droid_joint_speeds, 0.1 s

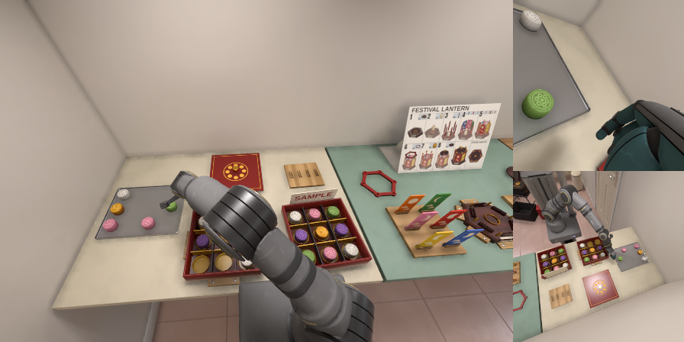R joints -59 42 -20 89 -13 18 39, 482 363 100, 0 -2 -100, 94 33 0, 36, tips 13 6 105, 12 73 105, 5 36 62. Torso joints 580. Base. Head -5 48. Camera 18 153 732, 67 -6 -74, -8 -100 0

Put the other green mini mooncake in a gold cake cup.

[0.49, 0.70, 0.75, -1.13, 0.00, 0.26, -0.82, 0.55, 0.000, 0.000, 0.000, 0.000, 0.000, 0.000, 0.000, 0.000, 0.000, 0.000, 0.000, 0.000, 0.00, 0.00, 0.00]
